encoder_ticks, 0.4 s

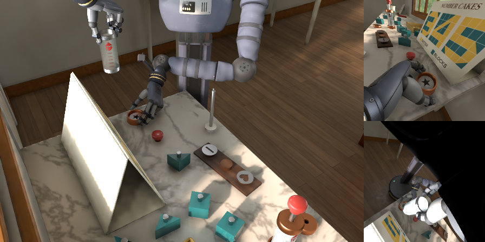R joints 118 38 -107 68 144 -115 -111, 495 -248 356, 1 0 -100, -86 51 -1, 43, tips 15 17 124, 24 75 125, 6 75 125, -11 42 56, -22 42 51. L joints 42 -2 -92 94 -17 -85 143, 443 -198 19, 40 -62 -67, -86 -50 -5, 81, tips 15 1 124, 23 -94 125, 6 -95 125, -10 -40 66, -21 -39 59. Torso joints 738. Base. Camera 1362 23 787, -76 -5 -65, -6 100 0
3389,2484,828,2823,3686,739,787,43,15,17,124,24,75,125,6,75,125,-11,42,56,-22,42,51,2522,2020,998,3112,1850,1082,3671,81,15,1,124,23,-94,125,6,-95,125,-10,-40,66,-21,-39,59,738,0,0,2048

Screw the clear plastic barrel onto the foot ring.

3366,2437,760,2935,3605,737,503,28,18,38,120,23,65,123,6,64,122,-11,43,56,-22,42,51,2523,2020,999,3113,1850,1080,3671,80,15,0,124,24,-95,125,6,-95,125,-10,-40,66,-21,-39,59,737,0,0,2048
